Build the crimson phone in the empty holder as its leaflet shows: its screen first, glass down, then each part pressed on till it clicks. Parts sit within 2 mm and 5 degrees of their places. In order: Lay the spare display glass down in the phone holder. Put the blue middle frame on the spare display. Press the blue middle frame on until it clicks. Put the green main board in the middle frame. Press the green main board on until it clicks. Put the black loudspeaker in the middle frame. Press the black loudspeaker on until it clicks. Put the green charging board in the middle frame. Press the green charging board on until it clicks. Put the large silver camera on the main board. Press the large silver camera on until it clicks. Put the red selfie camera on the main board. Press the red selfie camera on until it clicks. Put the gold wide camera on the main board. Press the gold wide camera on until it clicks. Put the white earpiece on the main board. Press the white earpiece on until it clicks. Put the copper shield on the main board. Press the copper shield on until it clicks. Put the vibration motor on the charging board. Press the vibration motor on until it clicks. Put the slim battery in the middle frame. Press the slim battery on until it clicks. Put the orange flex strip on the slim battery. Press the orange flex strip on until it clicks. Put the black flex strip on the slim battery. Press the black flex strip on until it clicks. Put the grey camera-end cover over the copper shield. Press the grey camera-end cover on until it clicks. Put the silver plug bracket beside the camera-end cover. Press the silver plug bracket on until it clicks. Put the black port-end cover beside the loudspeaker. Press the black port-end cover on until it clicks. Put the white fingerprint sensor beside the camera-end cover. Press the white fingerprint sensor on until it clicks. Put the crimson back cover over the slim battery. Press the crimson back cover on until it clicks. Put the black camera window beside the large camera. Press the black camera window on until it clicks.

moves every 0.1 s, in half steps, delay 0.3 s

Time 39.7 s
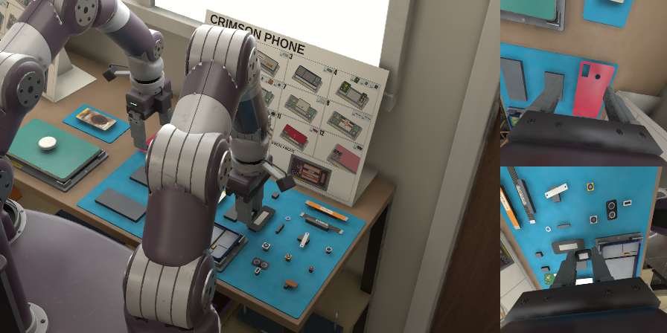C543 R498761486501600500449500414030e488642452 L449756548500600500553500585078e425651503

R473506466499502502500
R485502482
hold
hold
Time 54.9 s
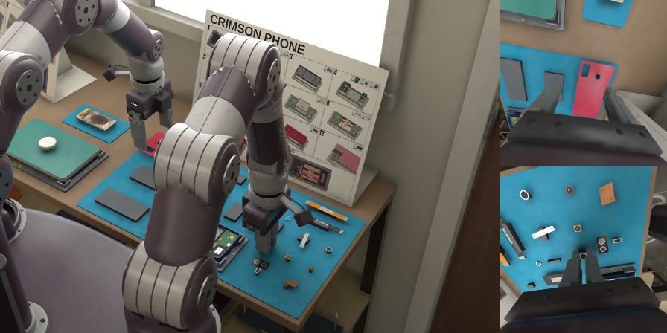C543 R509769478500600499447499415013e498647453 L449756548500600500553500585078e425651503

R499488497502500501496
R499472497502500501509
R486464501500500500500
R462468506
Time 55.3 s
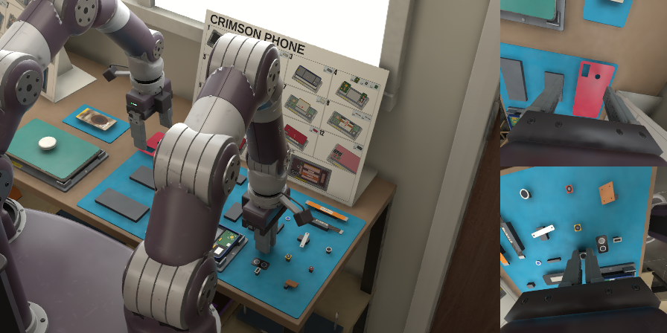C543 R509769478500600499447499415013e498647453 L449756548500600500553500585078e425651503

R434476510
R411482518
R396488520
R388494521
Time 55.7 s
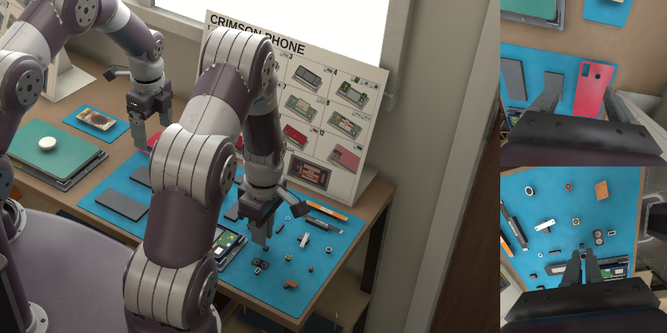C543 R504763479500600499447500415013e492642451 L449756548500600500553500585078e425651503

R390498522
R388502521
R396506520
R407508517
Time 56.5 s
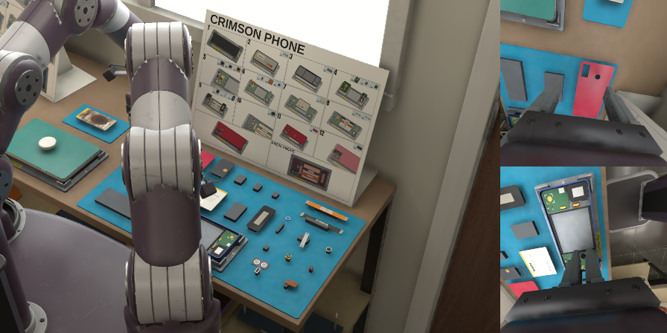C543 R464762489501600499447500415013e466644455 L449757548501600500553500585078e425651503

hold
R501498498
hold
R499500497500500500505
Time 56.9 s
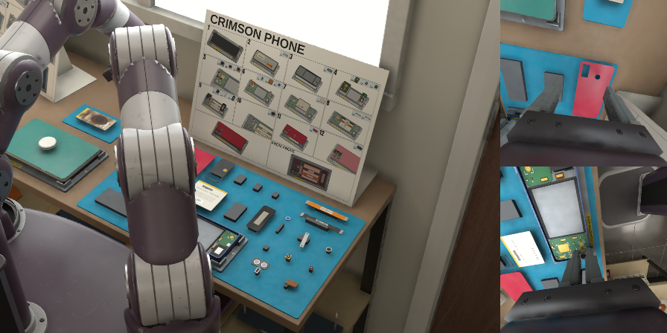C543 R458763490500600499447500415013e464645455 L449757548501600500553500585078e425651503

R501504498
R501508498
R501508498
R501504498
R501502498
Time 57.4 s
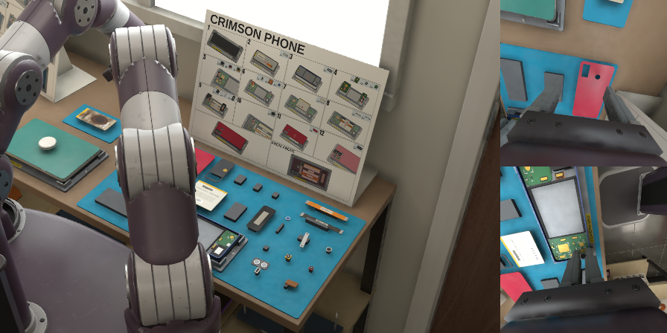C543 R458764490500600499447499415012e464646456 L449757548501600500553500585078e425651503

R501500498502500501510
R499500497502500501506
hold
hold
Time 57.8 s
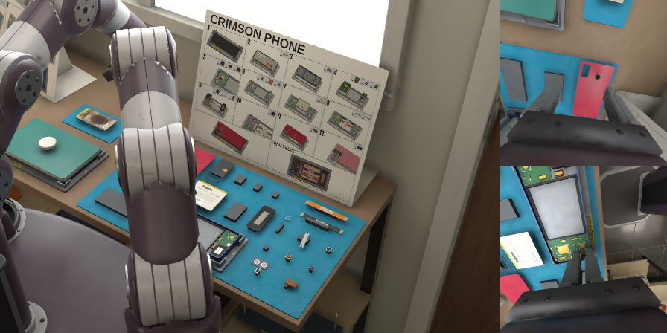C543 R458765490500600499447499415012e464646456 L449757548501600500553500585078e425651503

R501496498
R501492498
R502492497
R505494496
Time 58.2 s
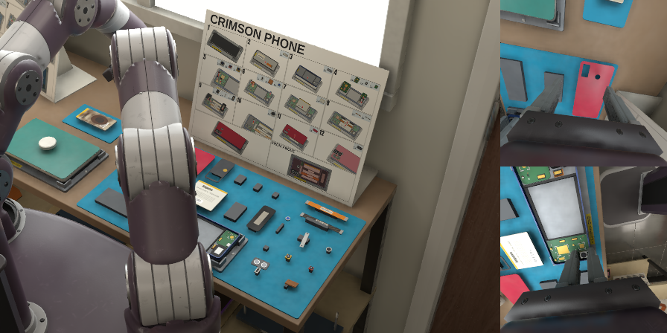C543 R458765490500600500447500415018e464646456 L449757548501600500553500585078e425651503

R505498496
hold
hold
R499498497500500500482
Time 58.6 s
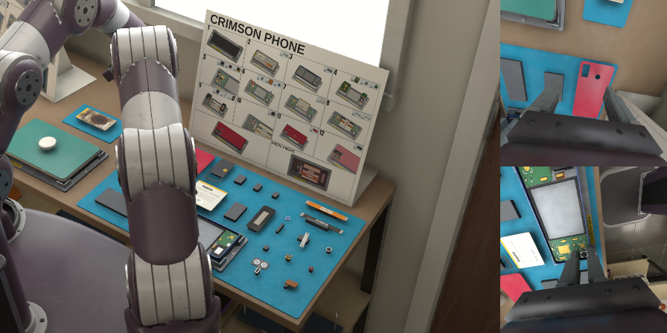C543 R459764490500600500447500415018e464646456 L449757548501600500553500585078e425651503

hold
hold
hold
R501500498
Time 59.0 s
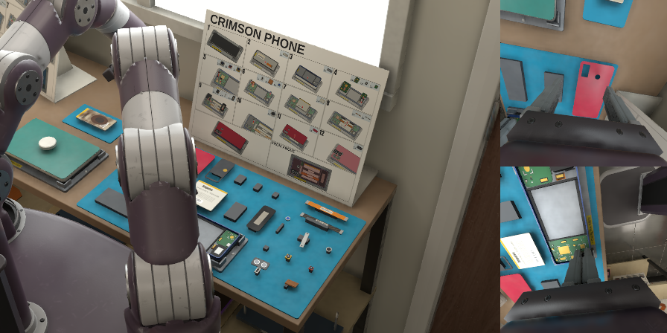C543 R459764490500600500447500415000e464646456 L449757548501600500553500585078e425651503

R501504498
R502506497
R502508497
R499508497
R499510497
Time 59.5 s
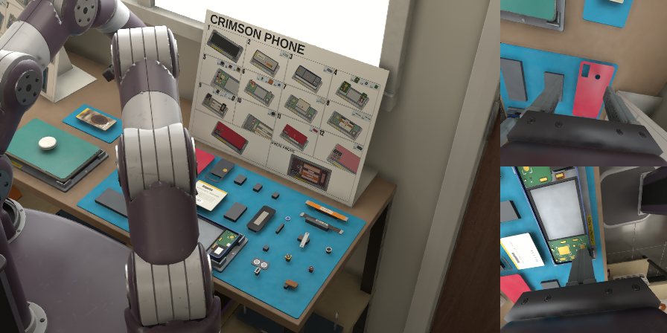C543 R459765490500600500447500415000e464646456 L449757548501600500553500585078e425651503

R500510496
hold
hold
R500498496
R505488496
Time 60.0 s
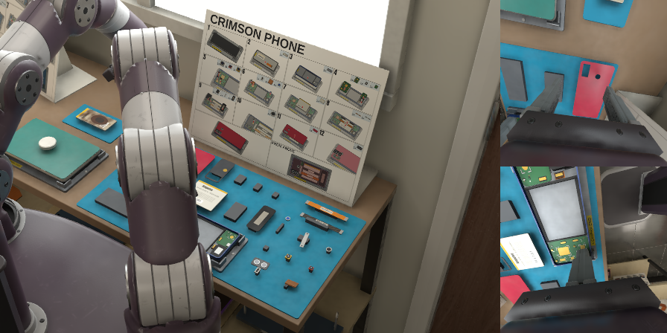C543 R459765490500600500447500415000e464647456 L449757548501600500553500585078e425651503

R525482489
R551482481500500500515
R576488473e546478497 Le500504500
R594490469
R602492467
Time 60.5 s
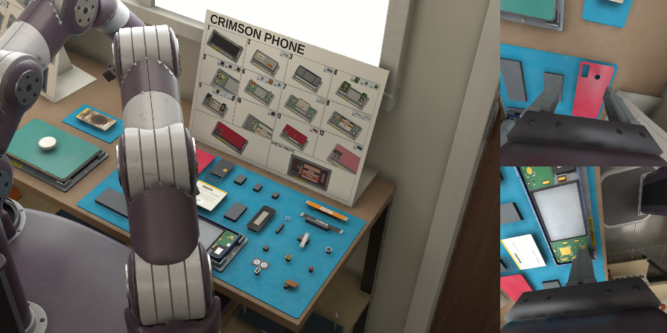C543 R462763488500600500447500415000e468644454 L449757548501600500553500585078e425651503

R603494465499500497500
R603494465
R603496465
R604500465
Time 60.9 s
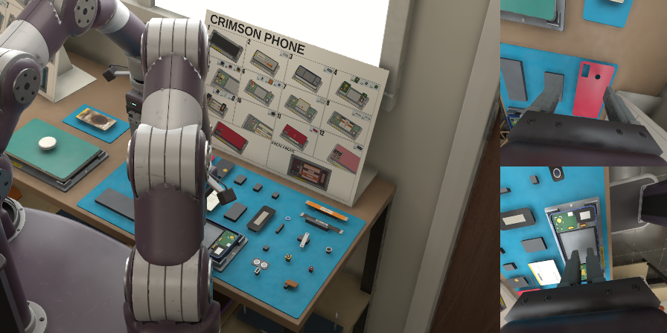C543 R481762482499600500447499415015e481640452 L449757548501600500553500585078e425651503

R604502465
R603504465
R604506465
R593506468
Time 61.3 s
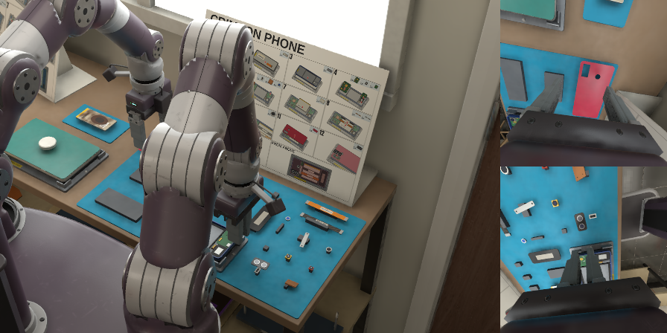C543 R502761475499600500447499415015e495640448 L449756548501600500553500585078e425651503

R578504474
R560504480
R540502486
R520500493
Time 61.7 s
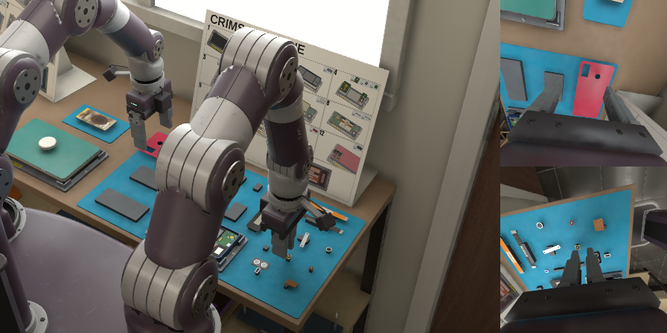C543 R521763468499600500447499415015e507641444 L449756548500600500553500585078e425651503

hold
hold
hold
hold
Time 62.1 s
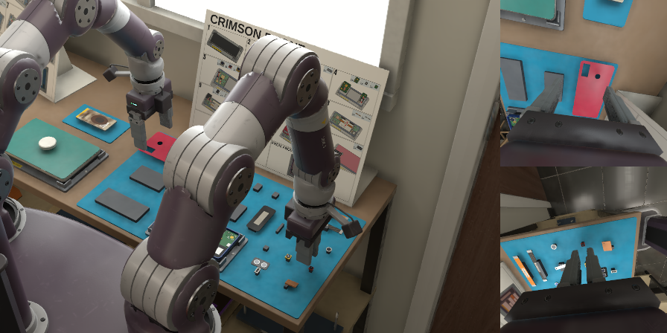C543 R528763466499600500447499415015e510642443 L449756548500600500553500585078e425651503

hold
hold
R498498499
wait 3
R504510493
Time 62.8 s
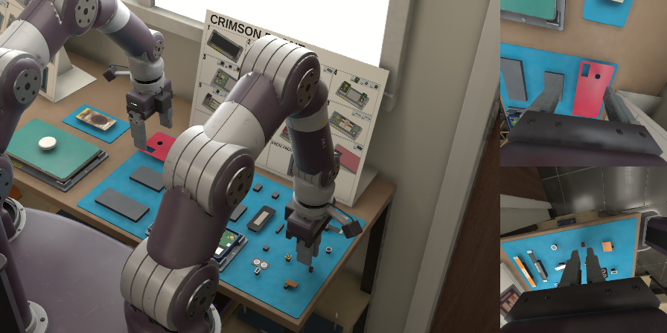C543 R528763466500600499447499415015e510642443 L449756548500600500553500585078e425651503

R511522490
R509526492
R506522494
R502516497501500498500
R499510497
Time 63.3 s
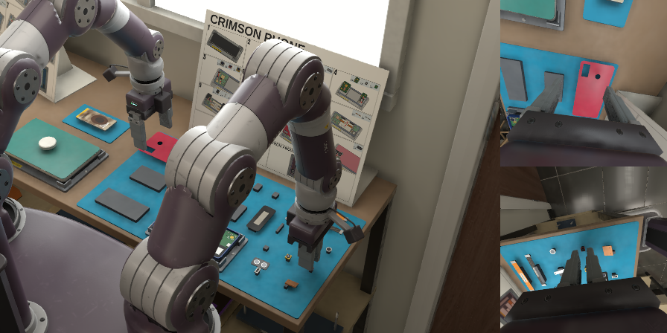C543 R530767465499600499447499415015e513645443 L449756548500600500553500585078e425651503

hold
hold
hold
R498498499500500500497
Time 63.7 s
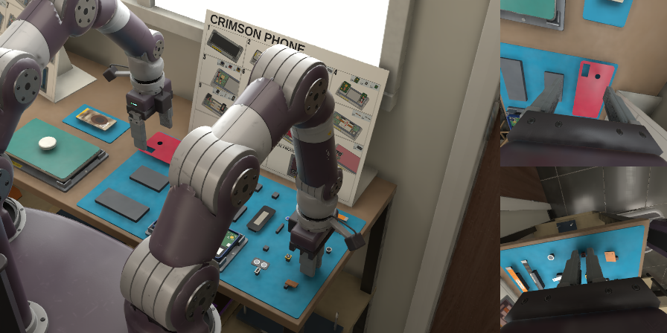C543 R530770465500600500447500415015e513647444 L449756548500600500553500585078e425651503

R498498499500500500496
hold
R501498498500500500497
hold
hold
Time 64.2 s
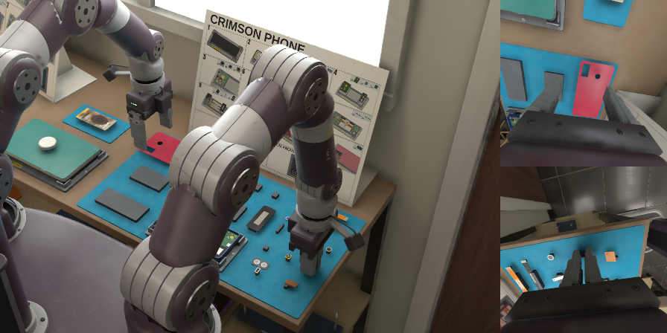C543 R530770465500600500447500415011e513647444 L449756548500600500553500585078e425651503

R498490499
R497472498
R485462503
R462468513
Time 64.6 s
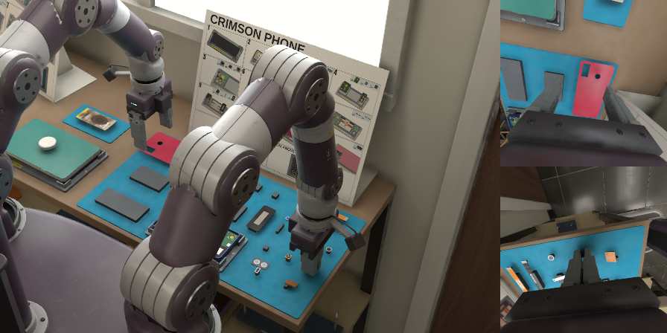C543 R530769465500600499447499415008e513647444 L449756548500600500553500585078e425651503

R437478526
R414486536
R400490541
R394492542
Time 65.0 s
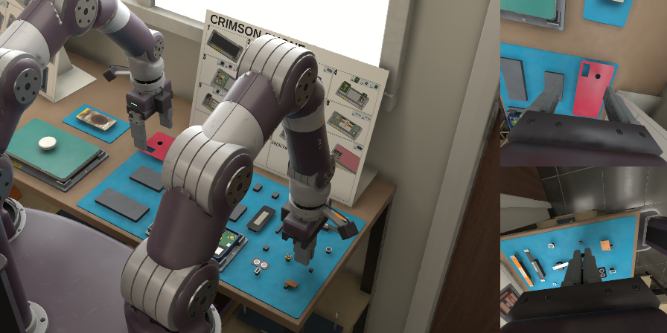C543 R523763468500600499447500415008e507641444 L449756548500600500553500585078e425651503

R394494542
R395496541
R395498541
R394500543
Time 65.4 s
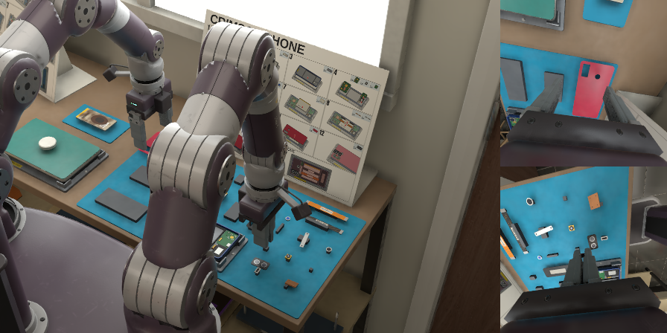C543 R505762476501600499447500415008e496640448 L449757548500600500553500585078e425651503

R396502544
R395506541
R402506538
R411506534
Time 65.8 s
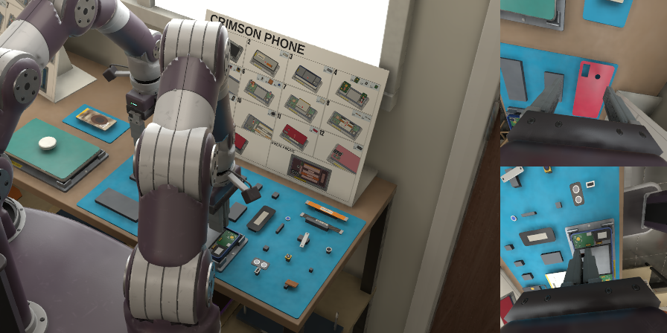C543 R482762486502600499447500415008e478642454 L449756548500600500553500585078e425651503

R431506527
R449506519
R471504511501500503500
hold
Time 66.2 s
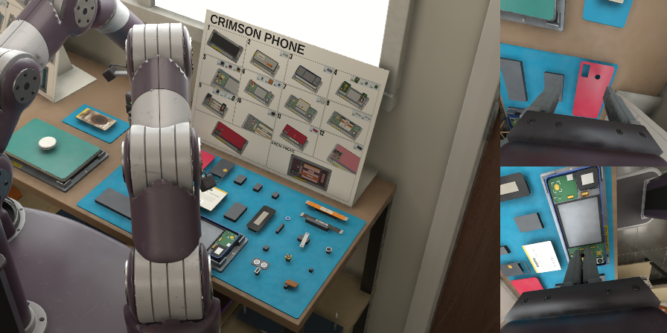C543 R464763494502600499447500415008e467646457 L449757548501600500553500585078e425651503

R498498499501500503500
hold
hold
hold
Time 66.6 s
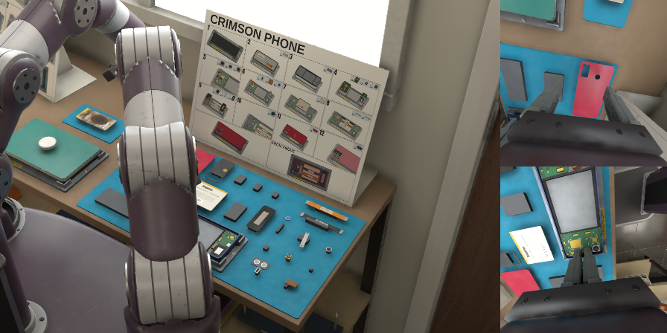C543 R460764495501600499447500415008e465647458 L449757548501600500553500585078e425651503

hold
hold
hold
R502498497
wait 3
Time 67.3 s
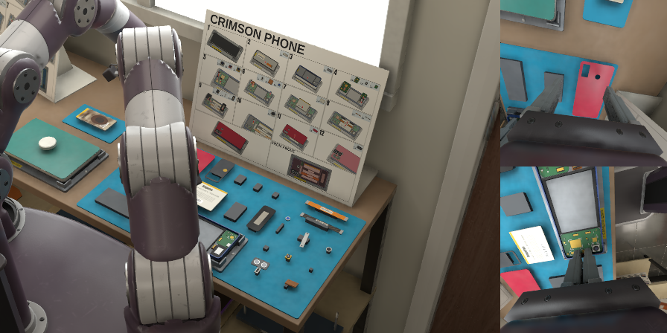C543 R460764495500600499447499415008e465647458 L449757548501600500553500585078e425651503

R499502497500500500497
R499504497
R501506498
R501504498
R501502498
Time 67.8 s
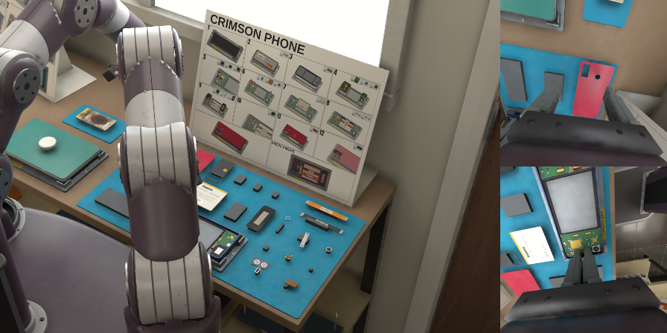C543 R460764495500600499447499415007e465648458 L449757548501600500553500585078e425651503

R499500497502500501506
R499500497
hold
R501496498
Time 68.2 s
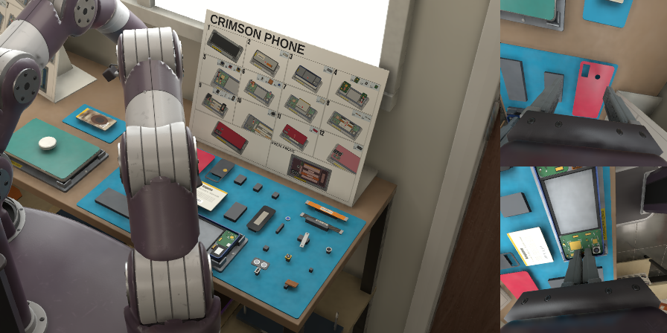C543 R460765495500600499447499415008e465648459 L449757548501600500553500585078e425651503

R504492498
R512492495
R517496494
R515498495
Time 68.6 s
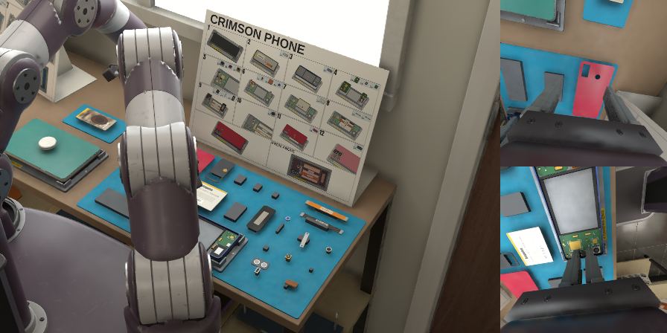C543 R461765495500600500447500415013e466648458 L449757548501600500553500585078e425651503

hold
hold
R499500497501500498487
hold
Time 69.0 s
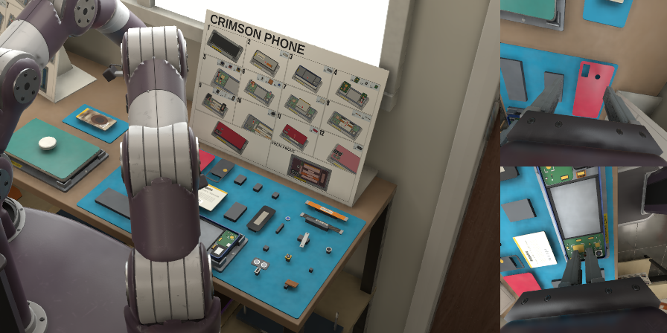C543 R463764495500600500447500415013e467647458 L449757548501600500553500585078e425651503

R500498496500500500500
hold
R501500498
R501504498
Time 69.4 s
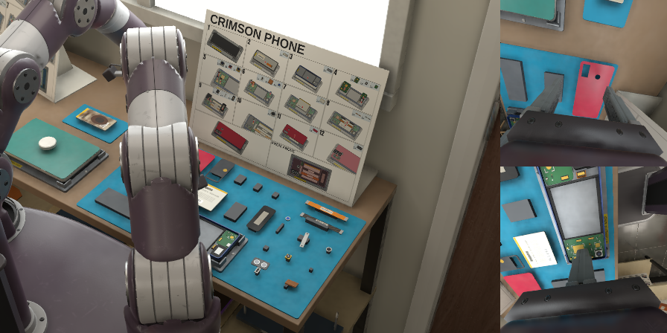C543 R463764495500600500447500415000e467647458 L449757548501600500553500585078e425651503

R501510498
R501512498
R501510498
R499510497
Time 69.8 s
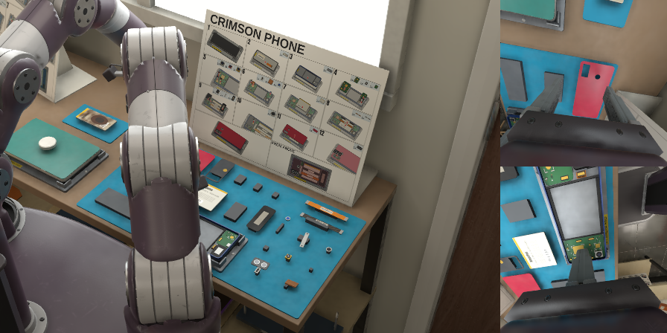C543 R463765495500600500447500415000e467648459 L449757548501600500553500585078e425651503

R499512497
hold
hold
R499500497
